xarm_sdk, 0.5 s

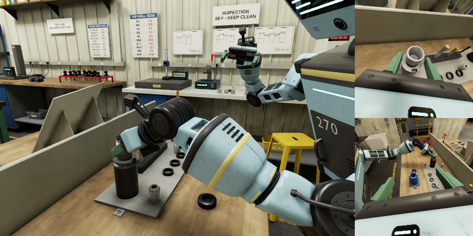R 348 -268 367, 42 85 -33, 91 -39 14, 110. L 727 62 153, 60 -56 -57, -68 -74 1, 56. Camera 598 583 393, -1 -96 -29, -100 2 0
right.set_servo_cartesian([348.1, -268.4, 366.7, 157.0, -69.2, 88.2])
right.set_gripper_position(850)
left.set_servo_cartesian([726.8, 61.9, 153.2, 179.3, -55.3, -42.0])
left.set_gripper_position(436)

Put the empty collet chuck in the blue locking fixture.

right.set_servo_cartesian([348.1, -268.6, 366.7, 157.0, -69.3, 88.2])
left.set_servo_cartesian([738.9, 49.2, 139.1, 179.3, -55.2, -42.1])
left.set_gripper_position(437)
